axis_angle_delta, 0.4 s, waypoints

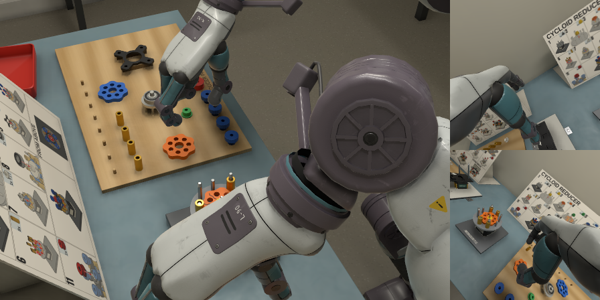R 605 -129 920, 3 2 -100, 95 32 3, 36, tips 22 19 141, 23 97 143, 9 54 93. L 734 276 1047, 0 0 -100, -100 0 0, 119, tips 22 14 152, 30 -130 154, 6 -130 154. Camera 824 529 1538, -27 -65 -72, -93 37 1

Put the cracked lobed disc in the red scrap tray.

right position: 0.8 6.3 1.3; rotation: -0.03 0.01 -1.00 33.4; gripper: 3.6; thumb: 0.1 0.0 0.0; index: 0.0 0.0 0.0; middle: 0.0 0.0 -0.1
left position: 0.0 0.1 0.0; rotation: -0.90 -0.31 -0.29 0.1
